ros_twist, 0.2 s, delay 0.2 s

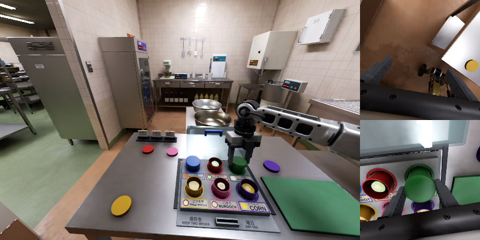R 470 -263 71, -13 -1 -99, 1 -100 0, 58. L 307 428 219, 14 4 -99, 26 -96 -1, 110. Base. Camera 132 -6 430, 89 -6 -45, -7 -100 0

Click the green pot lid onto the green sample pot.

right_twist: {linear: {x: 0.007, y: -0.001, z: -0.015}, angular: {x: 0.02, y: -0.31, z: 0.00}}
right_gripper: {position: 0.050}
left_twist: {linear: {x: 0.000, y: 0.000, z: 0.000}, angular: {x: 0.00, y: 0.00, z: 0.00}}
left_gripper: {position: 0.110}
cmd_vel: {linear: {x: 0.000, y: 0.000}, angular: {z: 0.00}}
